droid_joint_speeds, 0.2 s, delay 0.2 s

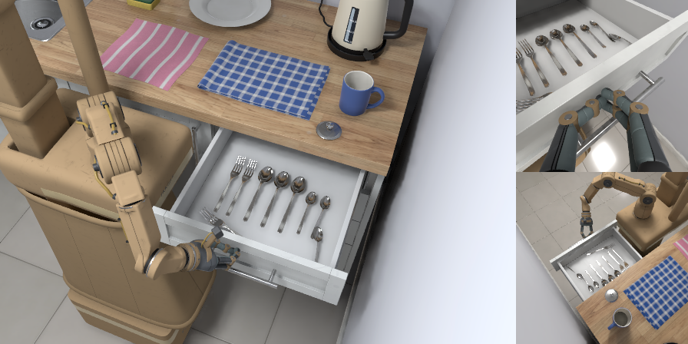R joints 45 63 88 42 73 -77, 411 -98 76, 46 65 -61, 81 -58 0, 0, tips 0 -1 121, 10 6 123, -10 5 122. Torso joints 424. Camera 647 -599 1081, -21 58 -79, 93 36 2

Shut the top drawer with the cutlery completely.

[-0.69, -0.06, 0.50, 0.71, -0.17, -0.45, 1.00, 0.000, 0.000, 0.000, 0.000, 0.000, 0.000, 0.000, 0.000, 0.000, 0.000]
